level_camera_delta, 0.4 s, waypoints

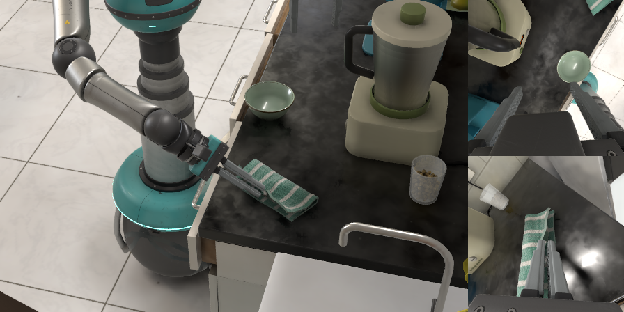R 25 1098 1119, 80 57 -18, -57 64 -51, 4. L 152 893 1404, 0 100 0, -97 0 -24, 80. Camera 1130, -1 67 74, 100 2 0

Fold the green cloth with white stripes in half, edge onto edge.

R500500500499500501521 L500500500
